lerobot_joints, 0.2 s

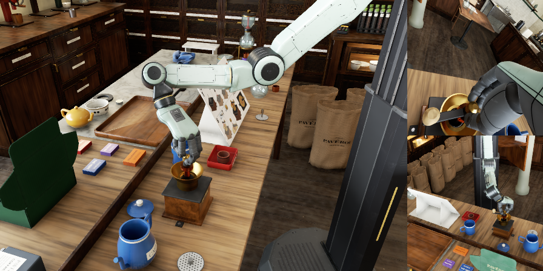R joints -3 42 53 34 -112 -112, 640 122 218, 0 0 -100, -55 84 0, 21, tips 19 36 149, 30 76 150, 8 76 150, -13 48 80. Torso joints 836. Base. Camera 697 994 817, -11 -85 -52, -99 13 0
{"j1.pos": -2.6, "j2.pos": 42.1, "j3.pos": 53.0, "j4.pos": 34.1, "j5.pos": -111.9, "j6.pos": -112.5, "grip.pos": 18, "thumb_x.pos": 19.2, "thumb_y.pos": 35.5, "thumb_z.pos": 148.7, "index_x.pos": 30.5, "index_y.pos": 76.2, "index_z.pos": 149.7, "middle_x.pos": 8.3, "middle_y.pos": 75.5, "middle_z.pos": 149.7, "ring_x.pos": -13.3, "ring_y.pos": 48.4, "ring_z.pos": 79.7, "t1.pos": 836.4, "forward.pos": 0.0, "left.pos": 0.0, "turn_left.pos": 0.0}

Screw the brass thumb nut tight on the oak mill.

{"j1.pos": -2.6, "j2.pos": 42.1, "j3.pos": 52.9, "j4.pos": 34.1, "j5.pos": -111.8, "j6.pos": -112.4, "grip.pos": 16, "thumb_x.pos": 19.2, "thumb_y.pos": 34.3, "thumb_z.pos": 148.6, "index_x.pos": 30.5, "index_y.pos": 72.3, "index_z.pos": 149.8, "middle_x.pos": 8.3, "middle_y.pos": 73.6, "middle_z.pos": 149.7, "ring_x.pos": -13.2, "ring_y.pos": 48.4, "ring_z.pos": 79.8, "t1.pos": 836.4, "forward.pos": 0.0, "left.pos": 0.0, "turn_left.pos": 0.0}
